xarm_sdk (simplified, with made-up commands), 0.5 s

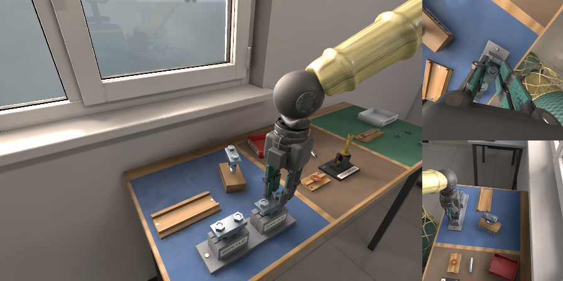R 533 -56 102, -1 0 -100, -93 -37 1, 26. Camera 238 228 465, 80 -31 -51, -36 -93 -1
arm.set_servo_cartesian([533.4, -56.0, 101.7, 179.4, 0.3, -68.5])
arm.set_gripper_position(198)

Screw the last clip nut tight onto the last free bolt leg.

arm.set_servo_cartesian([528.3, -56.9, 149.8, 179.4, 0.3, -45.0])
arm.set_gripper_position(502)
